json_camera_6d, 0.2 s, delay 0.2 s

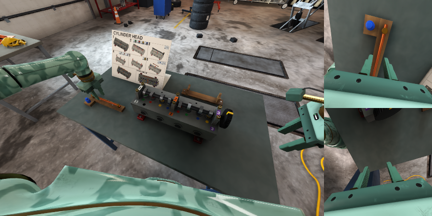R 370 92 323, 0 59 81, 48 -71 52, 50. L -363 -73 628, 0 60 80, 41 -73 54, 30. Base. Camera 531, 0 -59 -80
{"right": {"position": [0.370, 0.092, 0.323], "rotation": [-0.877, -0.387, 0.284, 0.480, -0.707, 0.519], "gripper": 0.050}, "left": {"position": [-0.363, -0.073, 0.628], "rotation": [-0.911, -0.331, 0.245, 0.412, -0.731, 0.544], "gripper": 0.030}, "base": [0.000, 0.000, 0.000]}

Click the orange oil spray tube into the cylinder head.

{"right": {"position": [0.370, 0.092, 0.323], "rotation": [-0.877, -0.387, 0.284, 0.480, -0.707, 0.519], "gripper": 0.050}, "left": {"position": [-0.366, -0.072, 0.629], "rotation": [-0.913, -0.330, 0.240, 0.408, -0.733, 0.544], "gripper": 0.030}, "base": [0.000, 0.000, 0.000]}
